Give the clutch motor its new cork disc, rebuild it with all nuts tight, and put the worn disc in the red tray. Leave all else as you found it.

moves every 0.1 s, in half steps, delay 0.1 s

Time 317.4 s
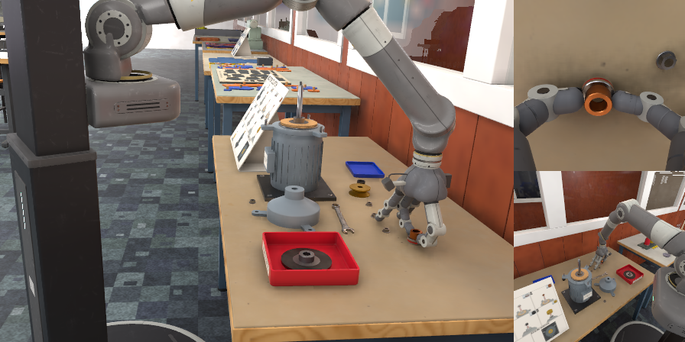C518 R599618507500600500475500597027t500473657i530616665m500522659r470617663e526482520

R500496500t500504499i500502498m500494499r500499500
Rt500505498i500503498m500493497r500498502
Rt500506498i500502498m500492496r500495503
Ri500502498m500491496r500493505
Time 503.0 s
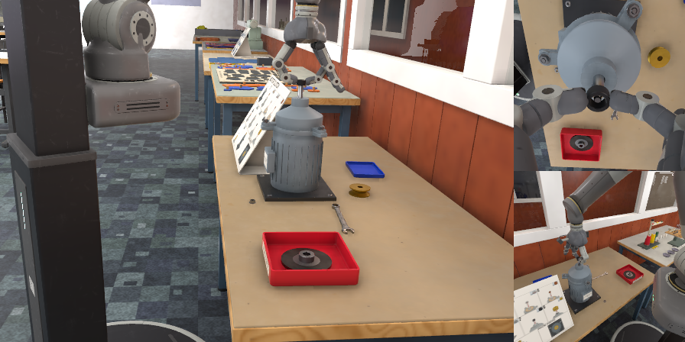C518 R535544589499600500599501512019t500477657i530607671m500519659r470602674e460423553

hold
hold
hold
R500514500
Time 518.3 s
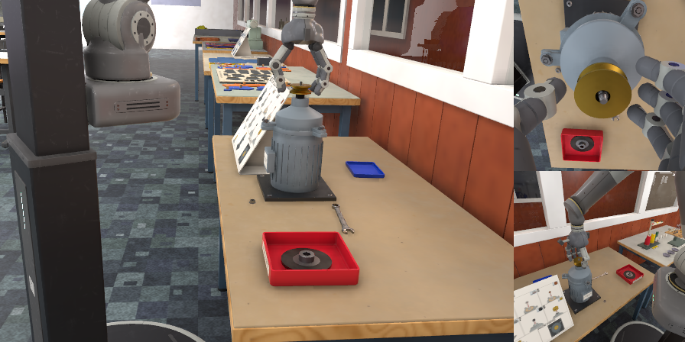C518 R534545589500600500599500512082t500450676i530548678m500555678r470547678e459422553

hold
Ri500501500
hold
hold
R500476498
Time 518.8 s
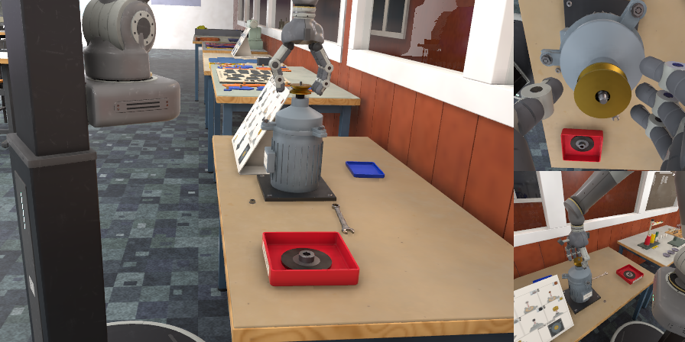C518 R534545589500600500599500512080t500448676i530550678m500551678r470550678e459422553

R500456498
R498466498
hold
hold
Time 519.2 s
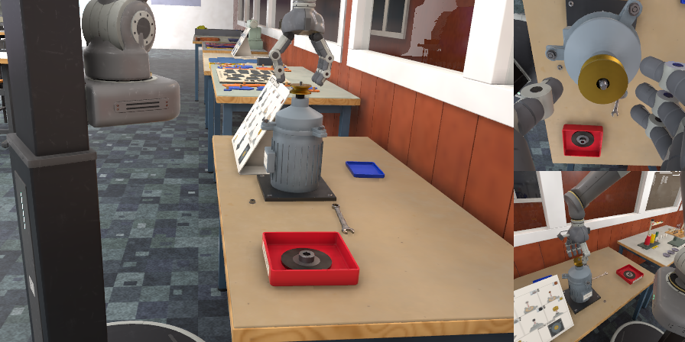C518 R533538588500600500599500512080t500448676i530550678m500551678r470550678e457421550

hold
R500500500i500501500r500501500
Rt500494502i500510501m500505501r500511501
Rt500482504i500532500m500518503r500532500
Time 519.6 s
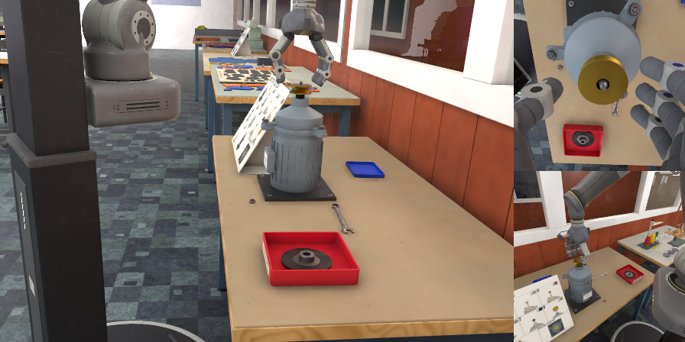C518 R534539589500600500599500512080t500448676i530551678m500551678r470550678e457421550

Rt500472503i500554492m500529502r500553492
Rt500469500i500556484m500529500r500556484
Ri500539483m500523497r500539483
Rm500513497
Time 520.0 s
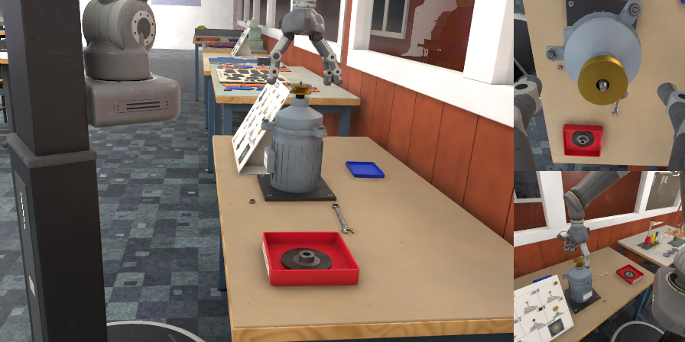C518 R534539589500600500599500512139t500419679i530607670m500581680r470608670e457421550

Rt500490497i500513490r500512490
Rt500494498
R500498498t500500498m500496500
R493486493t500511499m500488500
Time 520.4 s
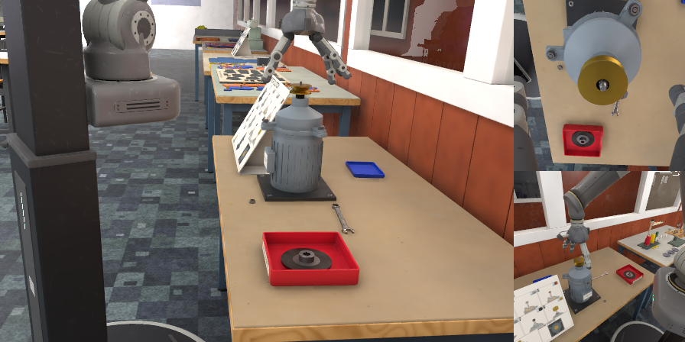C518 R534539589500600500599500512153t500408676i530624657m500590678r470623658e457421550

R485476485500496500500
R476476476500478500500t500510499m500489499
R471484471500458500500t500508499m500489499
R471490469500446500500t500508500m500489500
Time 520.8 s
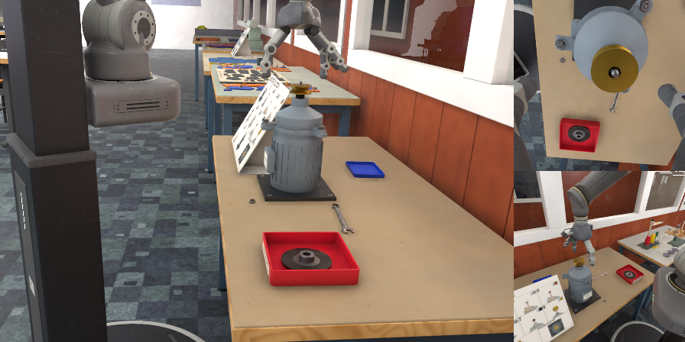C518 R530535585500600500598500519135t500419676i530625657m500577678r470624657e454418545

R473494469500444500500t500507500m500488500
R472496473500444500500t500507500m500487500
R474498473500442500500t500507500m500488500
R474500473498444502500t500508500m500488500
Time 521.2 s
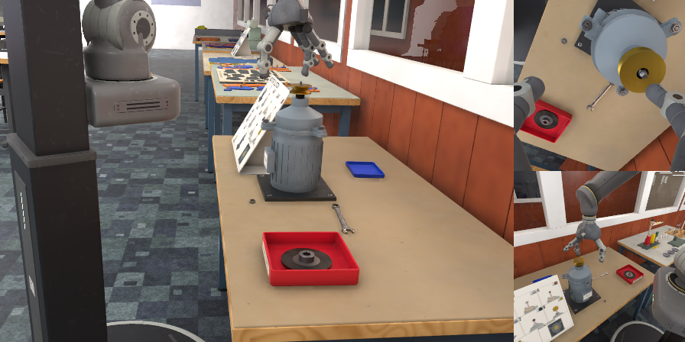C518 R523533578501600501578499563109t500428676i530625657m500560678r470624657e450415535

R474502473498444502500t500508500m500488500
R476502476500444502500t500509500m500488496
R476502476500444500500t500510499m500488490
R476504476500444500500t500510500m500487484
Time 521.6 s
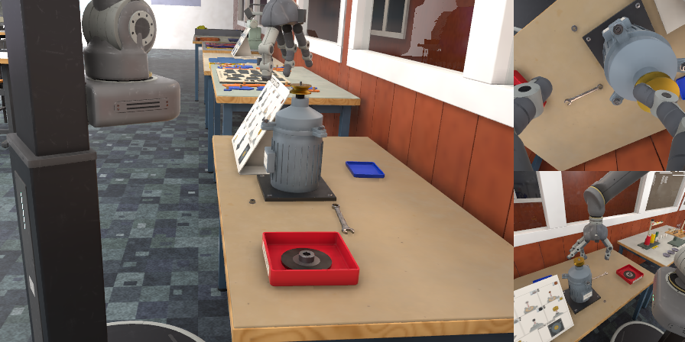C518 R518533573500600500548500588089t500436676i530625657m500548677r470624657e446413529

R476506478500444500500t500510500m500488486
R478510478498444500500t500510500m500489491
R478514478498444500500t500511495m500490497
R478516478500444502500t500512490m500494499
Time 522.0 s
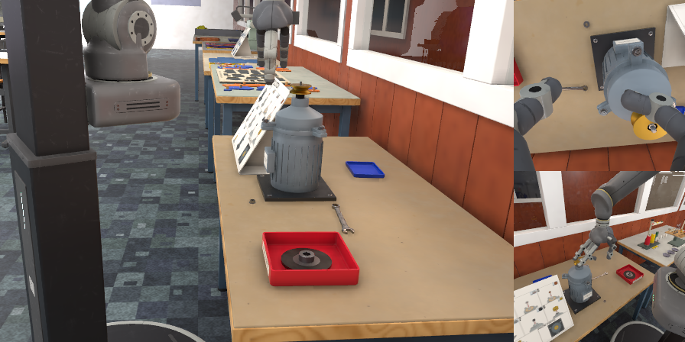C518 R513535567501600500500500600060t500448676i530625657m500531660r470624657e443412523

R480518478500444502500t500512486m500495500
R482524480500444500500t500513486m500496500
R484528482500444500500t500511490
R485532485500444500500t500508495
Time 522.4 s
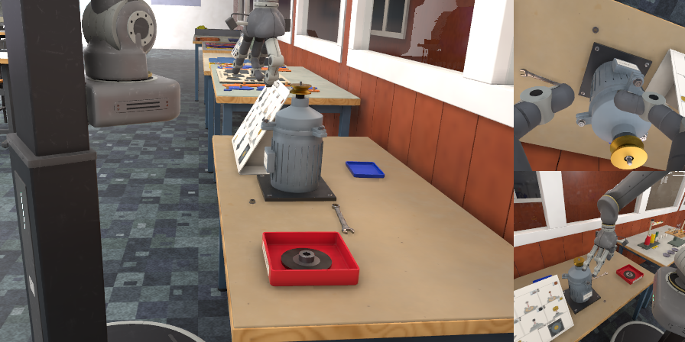C518 R509539563500600500463500593040t500462663i530625657m500525660r470624657e441412520

R487536487500446500500t500506499
R487542487500450500500t500505500
R489550489500460500500
R493564493500478498500t500503500i500498502m500498499r500497503
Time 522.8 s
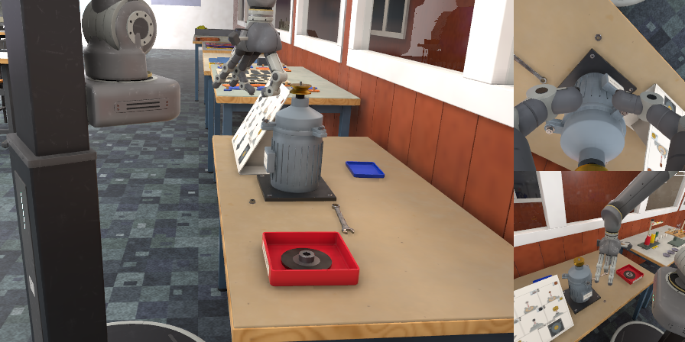C518 R505549560500600500425500567028t500472658i530625657m500523660r470624657e443412522

R496578496t500503500i500499500m500499500r500501500
R498588498500500500500t500501500i500499501m500498499r500499501e551522575
R500594500500500500500i500498502m500498499r500497503e561530580
R500596500t500501500i500504496m500501500r500501499e570538571
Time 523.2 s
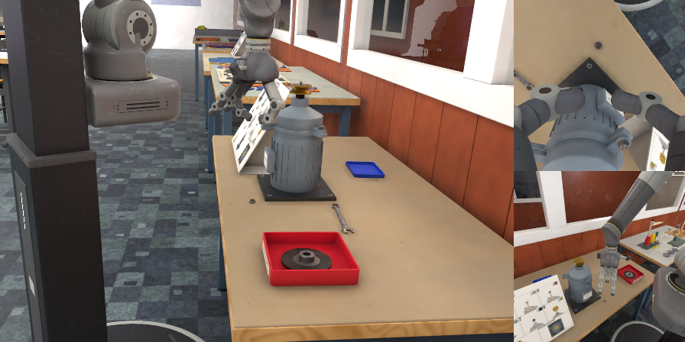C518 R504567559500600500421500562025t500474658i530622660m500522660r470623659e452415535

R500596500i500503497
R500596500r500503497
R500596500t500501500i500504496
R500592500i500504496
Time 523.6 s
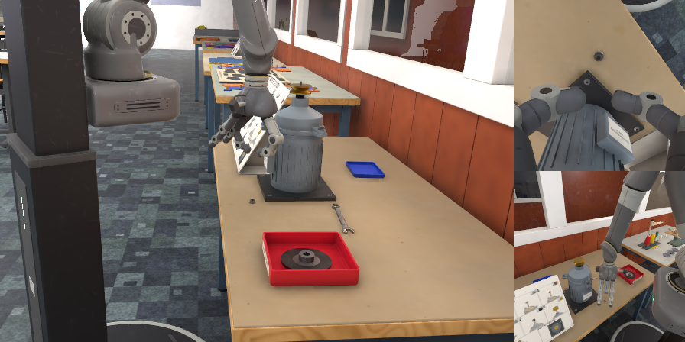C518 R504589559500600499421500562025t500474658i530622660m500522659r470624657e469425549

R500586500
R500572502
R500554502i500503497
R500528502
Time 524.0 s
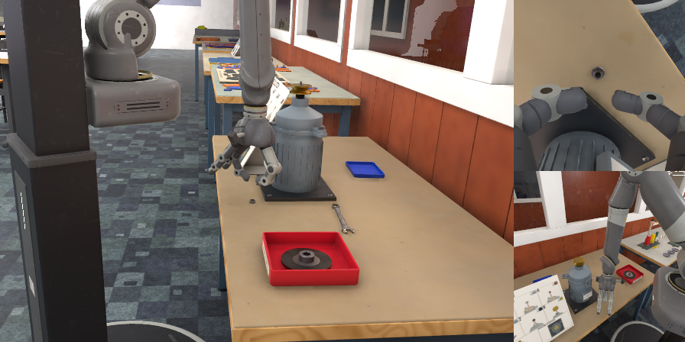C518 R504605559500600499421500562025t500475658i530622660m500523660r470624657e489439554

R500508500
hold
Ri500503497
R500502500
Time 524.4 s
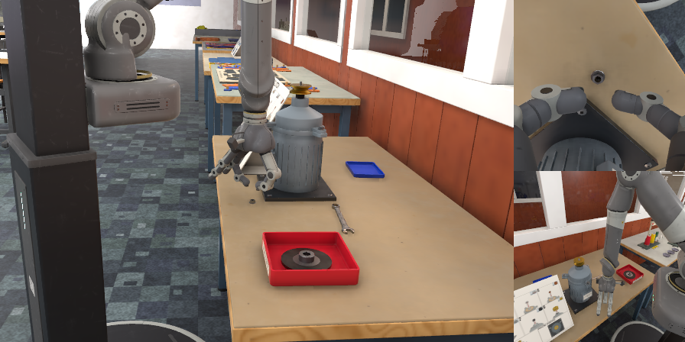C518 R504609559500600500421500562025t500475658i530621660m500523660r470624657e493442553

R500516500
R500532500i500503497
R500536500
R500530500
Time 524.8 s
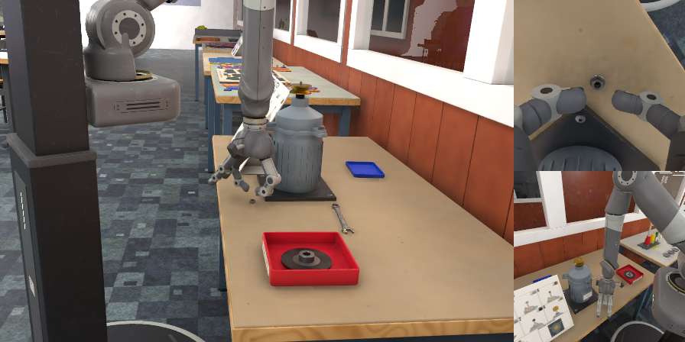C518 R504614559500600500421500562025t500475658i530620661m500523660r470624657e496445554

R500522500i500503497
R500516500
Ri500503497
Ri500503497
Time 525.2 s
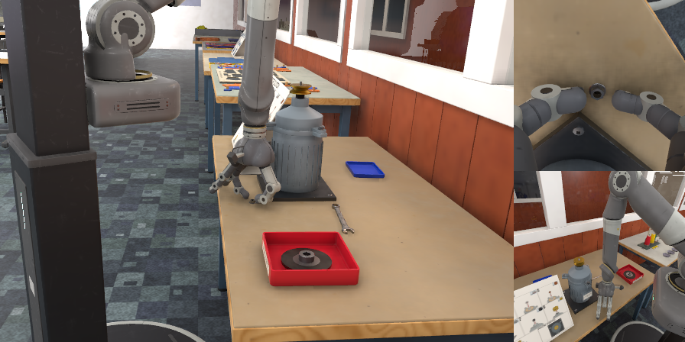C518 R504618559500600500421500562025t500475658i530618663m500523660r470624657e500450554

Rt500504500i500507494m500496501
Rt500505500
Rm500495500
Rt500504500m500495500
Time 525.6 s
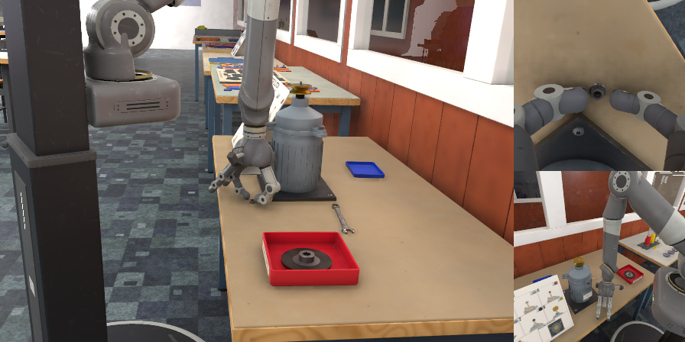C518 R504618559500600500421500562018t500478658i530622660m500520660r470624657e500450554

Rt500503500m500495500
Rt500503500m500495500
Rt500504500m500495500
Rt500504500m500495500
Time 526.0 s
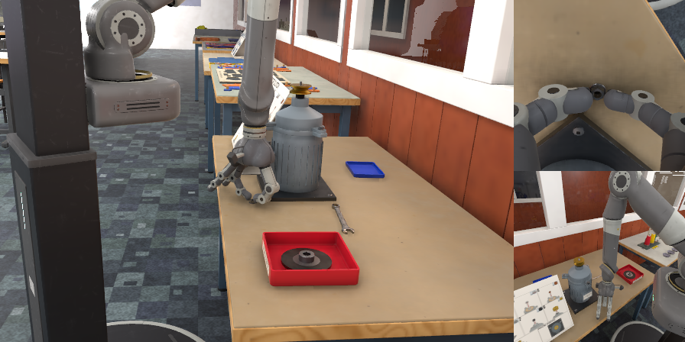C518 R504618559500600500421500562010t500481658i530623658m500514660r470624657e500450554

Rt500504500m500495500
Rt500500499m500499499
Rt500501498m500496498r500499501
R500502500t500503497i500497502m500494496r500493506
Rt500505497i500492506m500492496
Ri500490508r500492506
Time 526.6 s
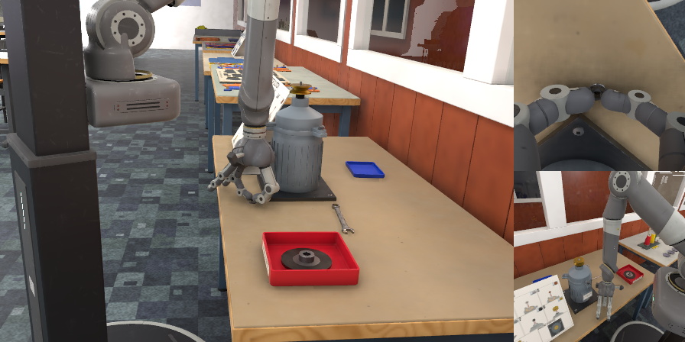C518 R504618559500600500421500562006t500483658i530623659m500511660r470623658e500450554

Ri500493505m500492496r500492506
Ri500497502r500492506
Ri500499501r500492505
Ri500501499r500492505
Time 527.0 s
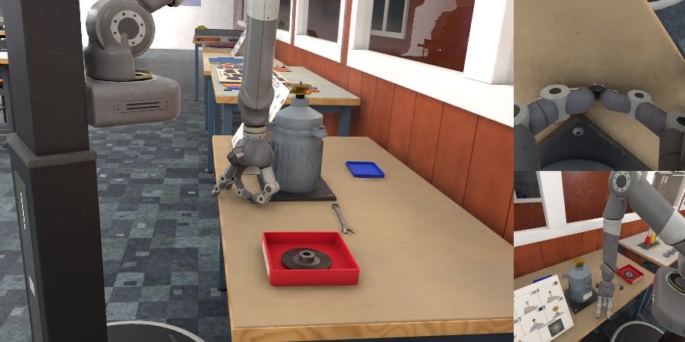C518 R504618559500600500421500562006t500483658i530609670m500511660r470614665e500450554

R500494500r500492505
R500484498r500492505
R500472500i500497502r500492505
R500458500i500495503r500492505
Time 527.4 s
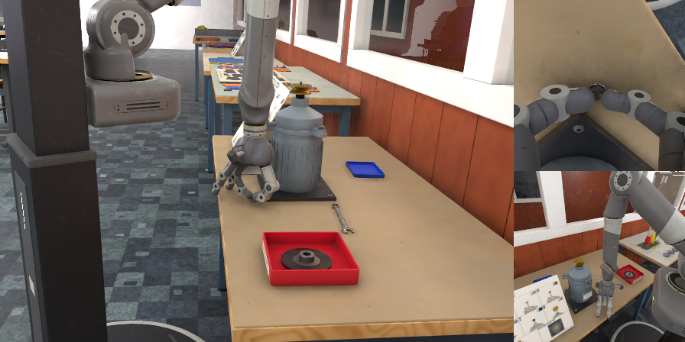C518 R504617559500600500421500562006t500483658i530608670m500511660r470606671e499449554

R504438502
R505420507
R509408511e405430501
R517402516i500498501e397436502
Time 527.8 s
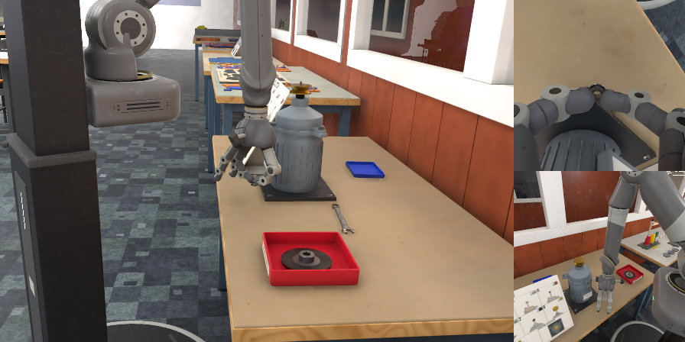C518 R505606559500600500421500562006t500483658i530603673m500511660r470599675e488437552

R522402524
R527404529
R535406531i500498501r500501499
R539410536
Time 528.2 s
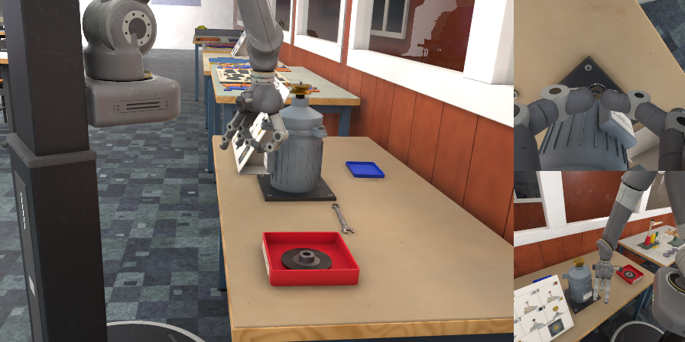C518 R509582564500600501421500562006t500483658i530602674m500511660r470598676e467424550

R542414540
R544416544i500498501r500498500
R546416545
R546416545r500497501
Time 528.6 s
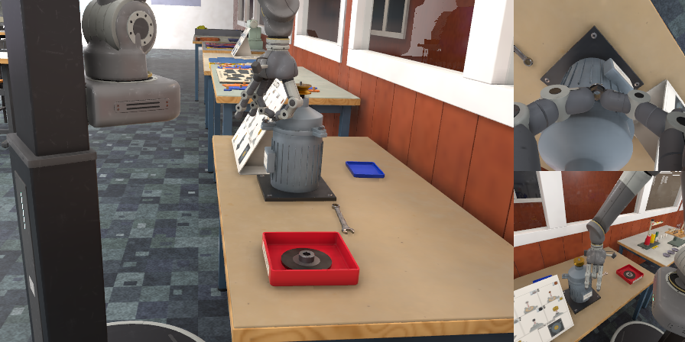C518 R517564572500600501421500562006t500483658i530600674m500511660r470599675e458419545

R546416545
R544420544e495502508
R540434540
R535450535
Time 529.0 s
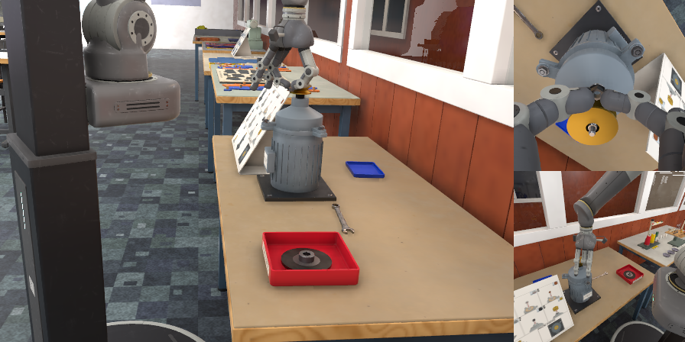C518 R528543582500600500421500562006t500483658i530599675m500511660r470596676e456418544

R528474527
R520496520
hold
R504502502
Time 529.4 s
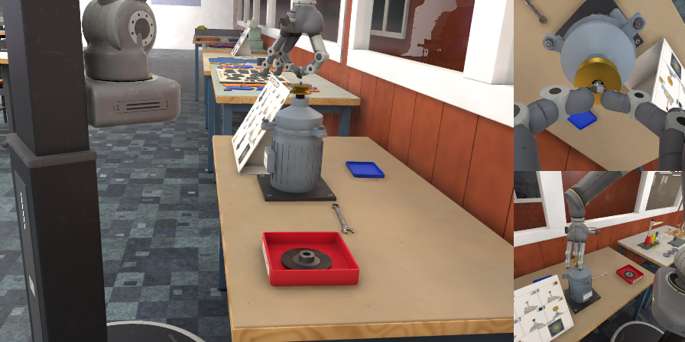C518 R534537588500600500421500562006t500483658i530599675m500511660r470596676e458420547

hold
hold
R500506500
R500510500
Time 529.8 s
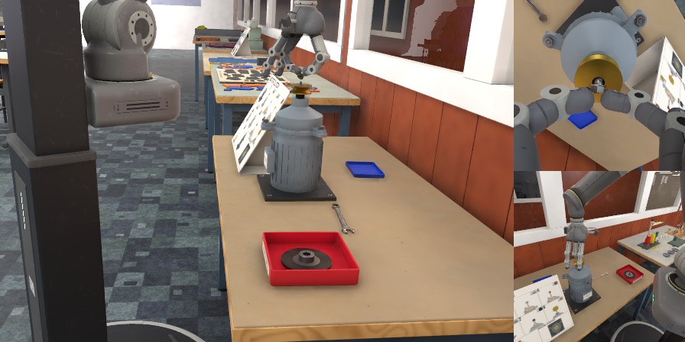C518 R534537589500600500421500562006t500483658i530599675m500511660r470595676e458420547

R500512500
R500510500
R500510500
R500508500
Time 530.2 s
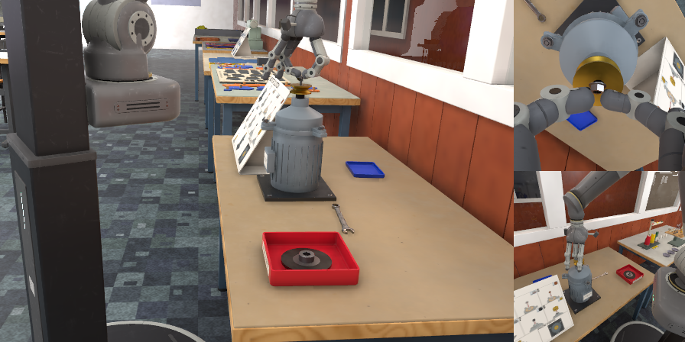C518 R534539589500600500421500562006t500483658i530599675m500511660r470595676e459421548

R500506500
R500506500
hold
hold
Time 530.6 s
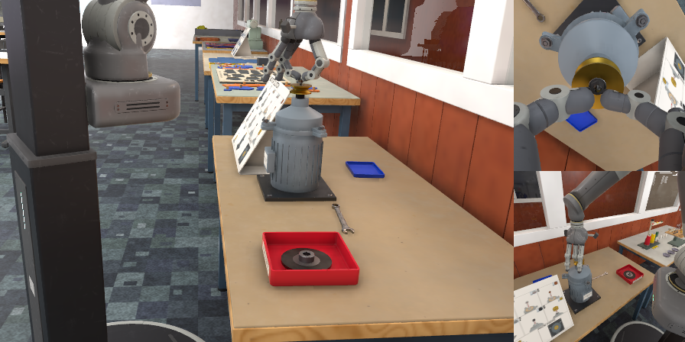C518 R534541589500600500421500562006t500483658i530599675m500511660r470595676e459421549

R500502500
hold
hold
R500502500500526500500
R500502500500554500500t500506496i500499500m500491495r500499501
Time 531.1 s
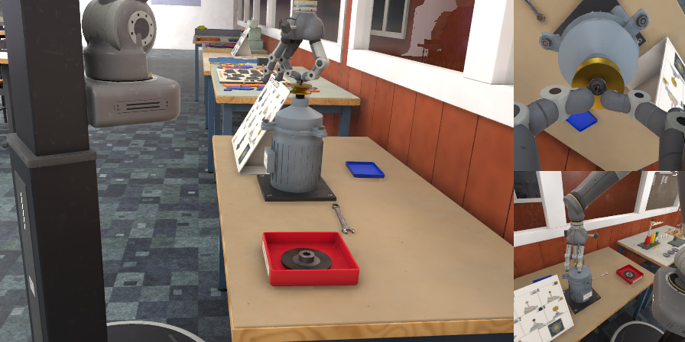C518 R534541589500600500421500562006t500483658i530599675m500511660r470595676e459421549

R500504500500578500500
R500504500500594500500t500506497i500499500e488506525
R502502500500602500500i500498501r500499500
R502502502500604500500
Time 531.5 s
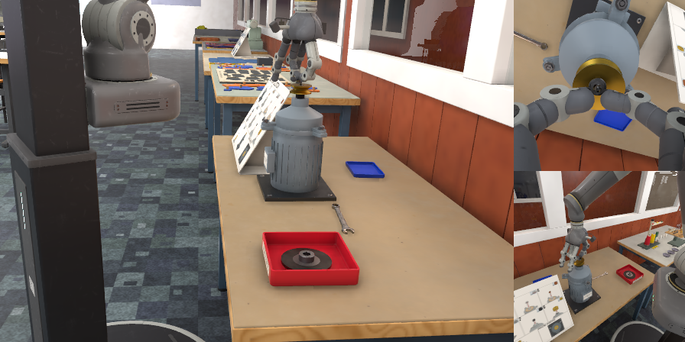C518 R535541589500600500457500591006t500483658i530598675m500511660r470595676e458422552

R502502500500602500500i500497501
R502502500500602500500e485510529
R502504500500604500500
R500504500500604500500
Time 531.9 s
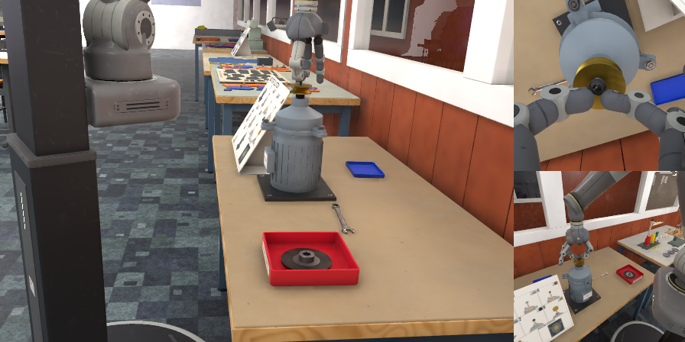C518 R535541589500600500534500594006t500482658i530595676m500511660r470594676e455423557

R500502500502602500500e481516534
R502504500500602500500
R500504500500602500500
R500504500500602500500
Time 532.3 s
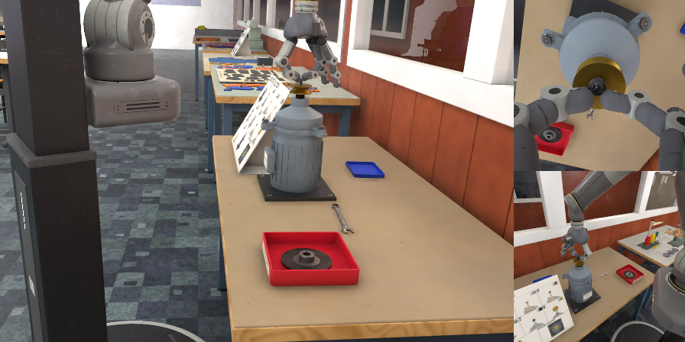C518 R535541589500600500595500533006t500482658i530594676m500511660r470594676e451427565

R500504500500602500500e477528548
R500504500500604500500
R500504500500604500500
R500504498500602500500
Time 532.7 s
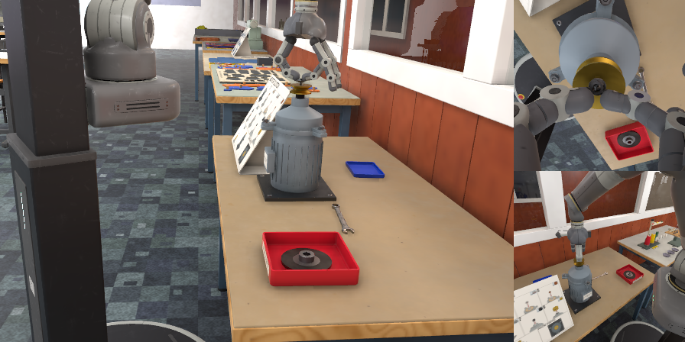C518 R535541589500600500590500456006t500482658i530594676m500511660r470594676e446432574

R500504498500602500500e478550558
R500504500500604500500
R500504500498602500500
R498504500500602502500t500507496m500492497
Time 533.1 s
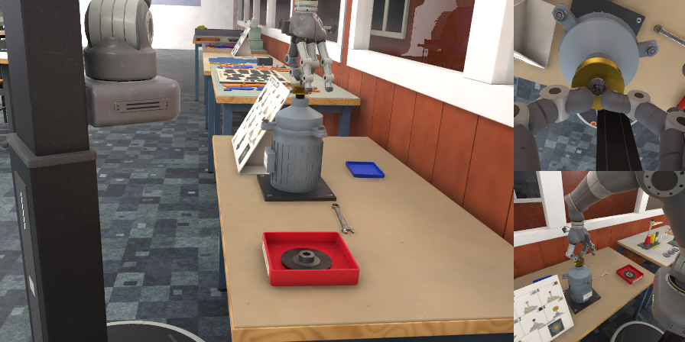C518 R535541588500600500532500405006t500482658i530594676m500511660r470594676e441442585

R498504500500602502500
R498504500500602500500
R498504502500602500500
R498504502500596502500t500505498m500494497e496572542
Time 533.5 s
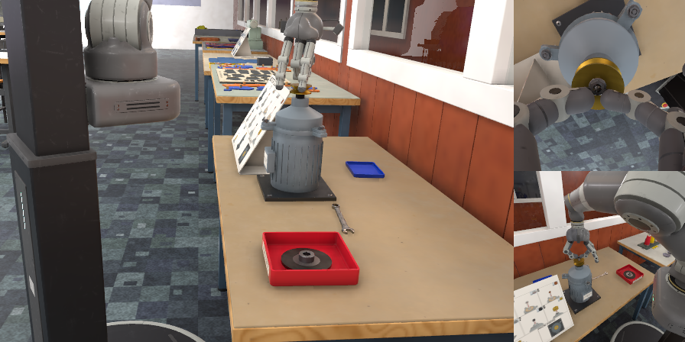C518 R535541588500600500455500410006t500483658i530594676m500511660r470594676e437455596

R500504502500558502500t500501500m500498499
R500504502500512500500t500499500m500501500
R500504500500474500500t500497500m500502500
R500504500500448500500t500496500m500504500
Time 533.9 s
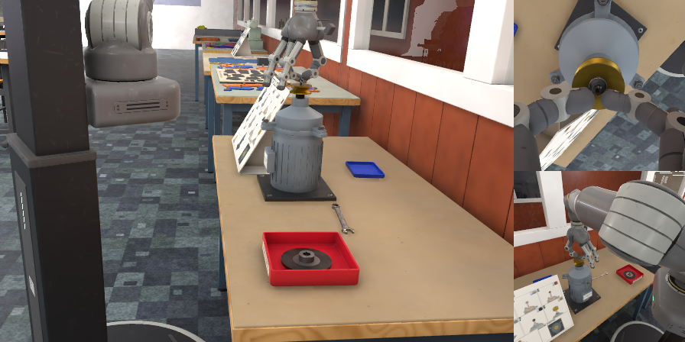C518 R535541589500600500422500438006t500483658i530594676m500512660r470594676e437464601

R500502500500424500500t500496500
R500502500500408500500i500504498m500505500r500504498
R502498498500402500500t500501500i500515492m500503500r500515492
R502498498500402500500i500517491r500520489
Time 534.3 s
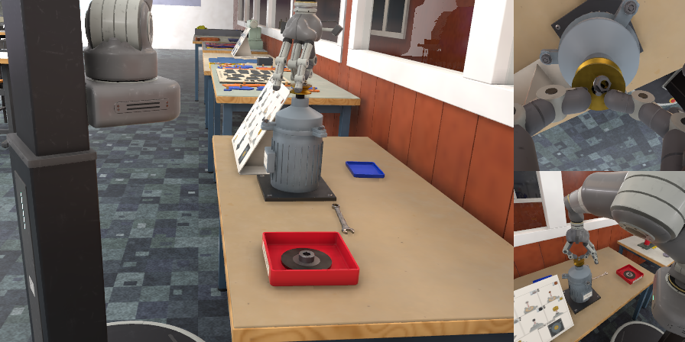C518 R534542589500600500465500406013t500479658i530595676m500516660r470595676e438454595

R500500500500402500500i500516490r500520488
R500500500500402500500i500515489r500516488
R500498500500402500500i500513490r500511491e518454454
R500498500500402500500i500509493
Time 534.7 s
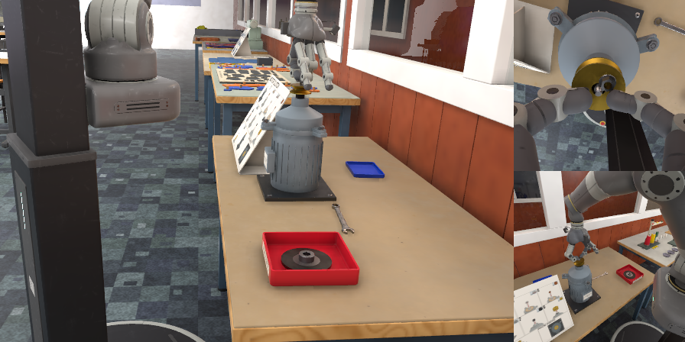C518 R535542588500600500540500408014t500481658i530614665m500517660r470617663e442440584

R500500500500402500500i500505496r500504497
R500500500500402500500i500503498
R502498500500402500500e520470456
R500498500500402500500
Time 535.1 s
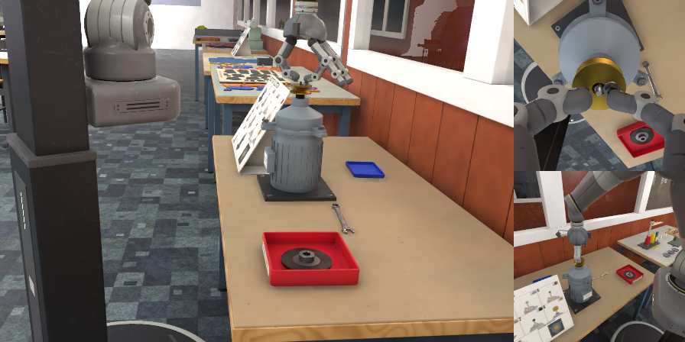C518 R535542588500600500593500462013t500481658i530624658m500517660r470624657e446431573

R500500502502402500500
R500500500502402500500e520482464
R500500500500402500500
R498500502500402500500
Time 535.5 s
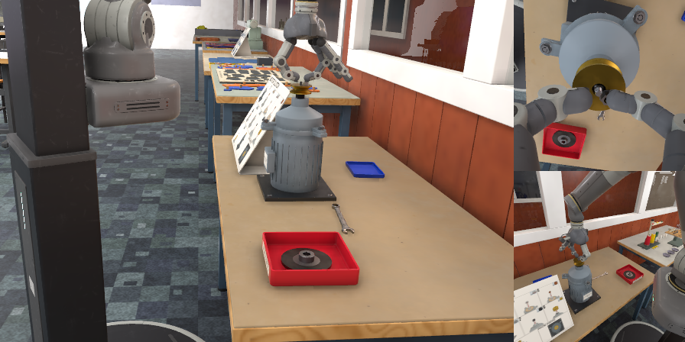C518 R535541589500600500593500537013t500481658i530625657m500517660r470624657e451426564

R500500500500404500500
R500500498500402500500
R500500500500402500500e512492479
R500498500500402500500
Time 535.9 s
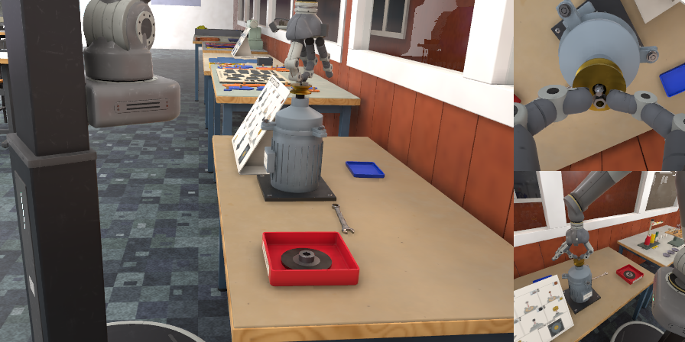C518 R535542589500600500541500591013t500481658i530625657m500517660r470624657e455423556

R500500500500402500500
R500500500500402500500
R500500500500402500500
R498500500500402500500
